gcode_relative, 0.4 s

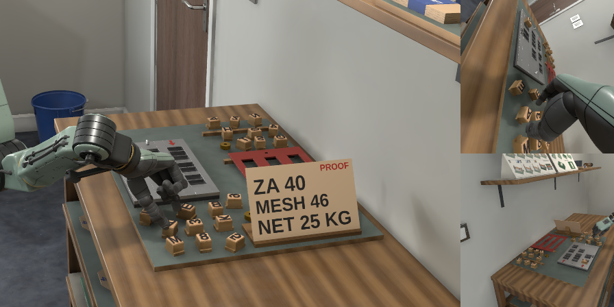R 391 -411 64, 38 -33 -87, 72 69 5, 30, tips 19 23 149, 20 90 150, 8 52 89, -13 48 80. Base. Camera -223 -1646 819, 47 78 -41, 87 -50 5

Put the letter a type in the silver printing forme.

G91 G1 X-0.1 Y0.1 Z-1.0 A-0.2 B-0.3 C1.5 S29.8
